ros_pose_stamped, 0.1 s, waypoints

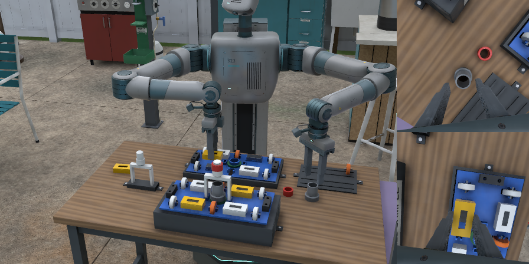R 491 -118 104, 1 0 -100, -98 19 -1, 40. L 636 258 94, 0 0 -100, -82 -57 0, 56. Base. Camera 2129 25 994, -89 -11 -44, -10 99 -4
right_pose: {position: {x: 0.4911, y: -0.1178, z: 0.1036}, orientation: {x: -0.636, y: 0.771, z: -0.003, w: 0.001}}
right_gripper: {position: 0.0398}
left_pose: {position: {x: 0.6355, y: 0.2580, z: 0.0938}, orientation: {x: -0.886, y: 0.465, z: -0.001, w: 0.001}}
left_gripper: {position: 0.0558}
base: {forward: 0.0000, left: 0.0000, turn_left: 0.000}

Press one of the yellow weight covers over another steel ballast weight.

right_pose: {position: {x: 0.4839, y: -0.1104, z: 0.0767}, orientation: {x: -0.640, y: 0.768, z: -0.003, w: 0.000}}
right_gripper: {position: 0.0298}
left_pose: {position: {x: 0.6356, y: 0.2576, z: 0.0940}, orientation: {x: -0.885, y: 0.465, z: -0.001, w: 0.001}}
base: {forward: -0.0001, left: 0.0002, turn_left: -0.001}
